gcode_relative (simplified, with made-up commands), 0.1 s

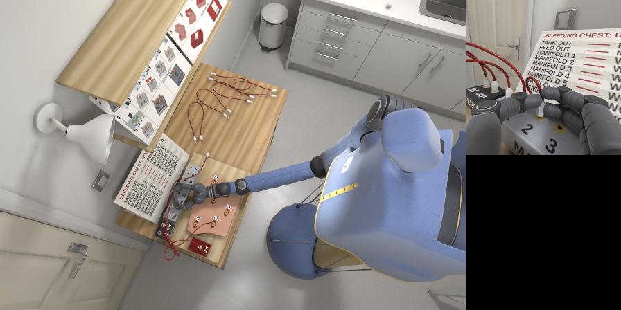R 822 197 915, 86 50 -6, 50 -86 6, 0, tips 0 -14 158, 15 6 160, -15 11 161. Base. Camera 389 439 2438, 14 -35 -93, -93 -37 0

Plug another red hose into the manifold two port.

G91 G1 X-1.0 Y-0.3 Z-0.4 A0.5 B-0.2 C0.0 S0.0
